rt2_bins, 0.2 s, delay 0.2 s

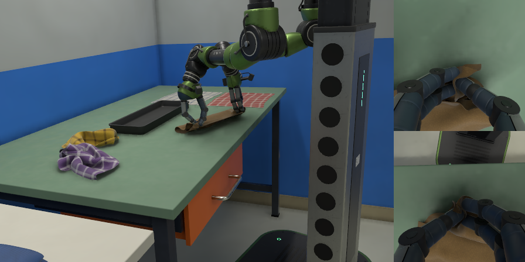R 303 -82 845, -23 3 -97, -29 95 9, 0, tips 0 -3 144, 12 11 145, -12 8 147. L 340 168 844, -23 3 -97, 54 84 -10, 0, tips 0 4 145, 12 -9 147, -12 -10 146. Base. Camera -454 1241 1204, 57 -77 -28, -81 -58 -5

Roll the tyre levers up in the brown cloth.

0 138 127 132 132 143 129 255 128 128 128 128 128 128 128 128 128 137 126 132 130 144 127 255 128 128 128 128 128 128 128 128 128 128 128 128
